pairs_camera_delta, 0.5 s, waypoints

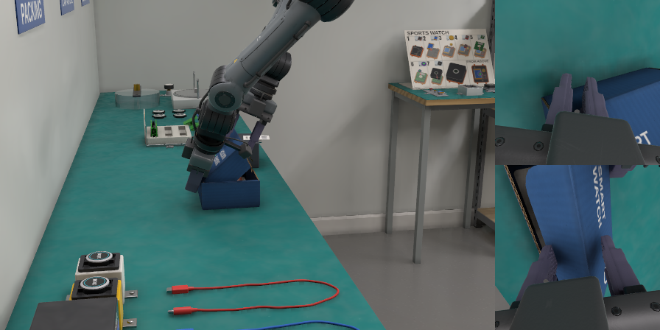R -22 -59 1625, -41 89 19, -90 -36 -24, 54. L -127 42 1559, -30 70 65, 16 -63 76, 16. Base. Camera 521, -1 -96 -27

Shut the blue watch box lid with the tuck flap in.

R: position x=+5 y=+38 z=+4 rotation rx=-0.4 ry=+0.1 rz=+0.3 grip=-1 | L: position x=+3 y=+2 z=+0 rotation rx=-0.3 ry=+0.1 rz=+0.0 grip=+1 | base forward=+0 left=+0 turn_left=+0.0
